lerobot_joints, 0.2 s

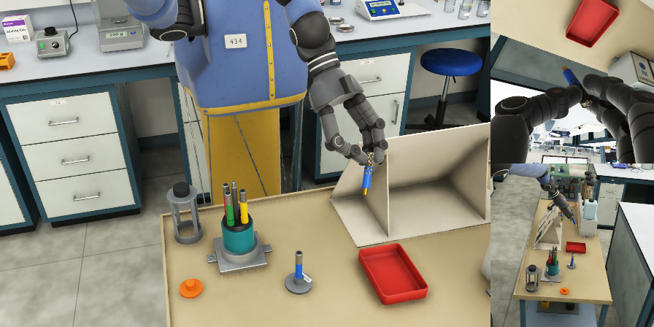R joints 128 21 -117 112 -53 -8 69, 834 49 1088, 58 20 -79, -35 94 -2, 1, tips 0 0 170, 15 22 178, -15 25 182. Torso joints 590. Camera 1529 -311 1584, -82 16 -55, 22 97 -6
{"j1.pos": 128.1, "j2.pos": 21.1, "j3.pos": -116.8, "j4.pos": 111.5, "j5.pos": -53.2, "j6.pos": -7.6, "j7.pos": 69.5, "grip.pos": 0, "thumb_x.pos": 0.0, "thumb_y.pos": 0.3, "thumb_z.pos": 170.5, "index_x.pos": 15.2, "index_y.pos": 22.0, "index_z.pos": 178.4, "middle_x.pos": -15.2, "middle_y.pos": 24.7, "middle_z.pos": 182.0, "t1.pos": 590.4}

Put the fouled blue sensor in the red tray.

{"j1.pos": 126.2, "j2.pos": 16.8, "j3.pos": -117.9, "j4.pos": 104.0, "j5.pos": -54.0, "j6.pos": 3.3, "j7.pos": 59.2, "grip.pos": 0, "thumb_x.pos": 0.0, "thumb_y.pos": 13.4, "thumb_z.pos": 162.4, "index_x.pos": 15.2, "index_y.pos": 22.0, "index_z.pos": 178.4, "middle_x.pos": -15.2, "middle_y.pos": 0.4, "middle_z.pos": 173.9, "t1.pos": 591.6}
